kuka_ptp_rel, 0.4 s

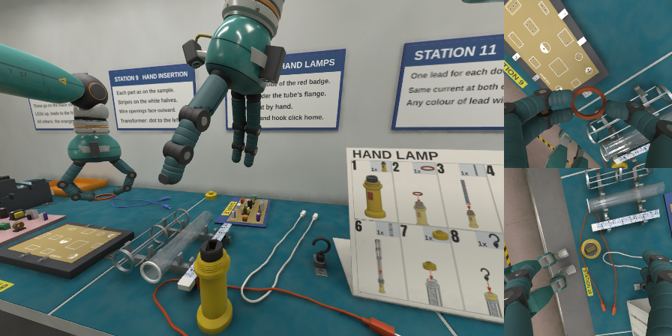R joints 99 39 -64 100 96 -83 106, 426 39 247, 5 26 -96, 92 -39 -6, 126, tips 0 -75 146, 12 74 147, -12 74 147. L joints 89 54 -78 51 -84 84 -37, 608 345 129, -1 0 -100, 61 -79 -1, 33, tips 0 27 130, 12 -23 131, -12 -24 130. Torso joints 476. Base. Camera 201 -1 283, 98 -1 -20, -1 -100 0

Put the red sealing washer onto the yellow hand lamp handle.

R: PTP_REL {A1 -0.27, A2 4.03, A3 3.90, A4 3.69, A5 0.99, A6 1.91, A7 -23.36}
L: GRIP(18.3)
